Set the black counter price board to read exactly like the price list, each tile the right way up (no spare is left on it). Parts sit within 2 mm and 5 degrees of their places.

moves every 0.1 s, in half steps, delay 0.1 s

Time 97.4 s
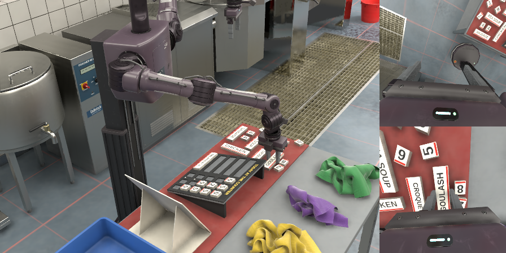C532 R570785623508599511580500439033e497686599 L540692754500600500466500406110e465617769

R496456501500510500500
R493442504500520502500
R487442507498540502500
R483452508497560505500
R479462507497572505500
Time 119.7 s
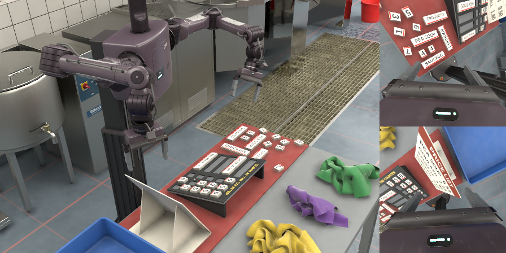C532 R452713530500600500411500455110e386634562 L544744682472584454413457476110e517678772

L487510443512538479500e555466426
L492510455513536476500e545460428
L498510466515532476500e535458430
L505506476515530478500e528454432
L509504486517528478500e522456433
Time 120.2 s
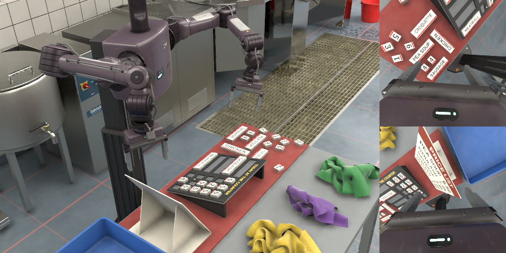C532 R452713530500600500411500455110e386634562 L542747666477594475403477505110e531668752

L512502491515524478500e515456439
L514502497514520480500e508460447
L516498500514516482500e505464452
L517496502512514483500e503470458
L515496503509512486500e500474471
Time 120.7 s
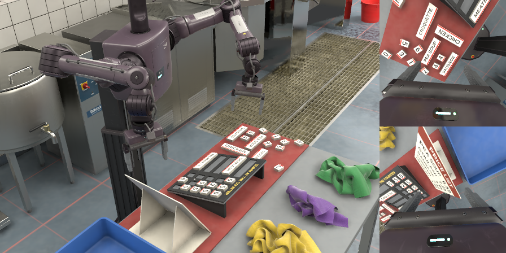C532 R452713530500600500411500455110e386634562 L546748664492599494403493524110e535656737

L511496504506508490500e499480476
L507498505505506493500e500488482
L503498503
hold
hold
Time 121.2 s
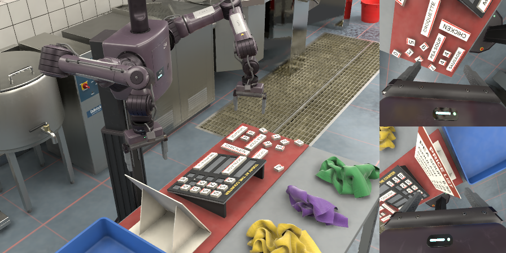C532 R452713530500600500411500455110e386634562 L549747664500600500405500531110e534652732

hold
hold
L497498505
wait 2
L502496502500504500460
L507498503500508500460
L515520503500516500460
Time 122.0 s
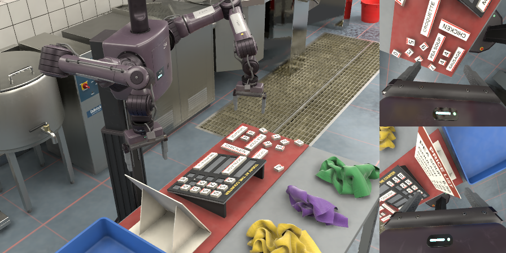C532 R452713530500600500411500455110e386634562 L549747664500600500405500532110e534651732

L523546501500524500500
L529572502500528500460
L533588503500530500460e511534469
L529588502500528498464
L523580501500524498500
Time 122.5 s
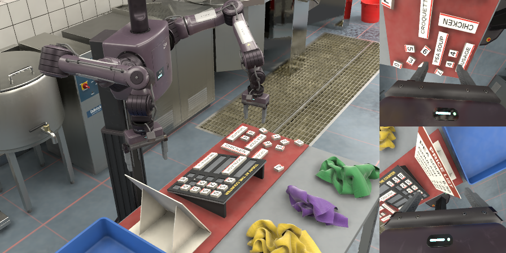C532 R452713530500600500411500455110e386634562 L556762664499600501415499553064e537658727

L515568503500516498500
L509554502498510498500
L505536503
L500522502
L498510502
